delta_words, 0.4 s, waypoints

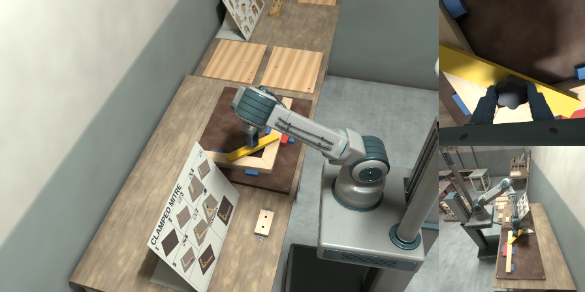R 67 1253 1172, 1 100 -1, 53 0 85, 40. Base. Camera 1346, -4 74 68, 100 5 0

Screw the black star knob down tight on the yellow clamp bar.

R right 1 cw 17 close 10 B500500500
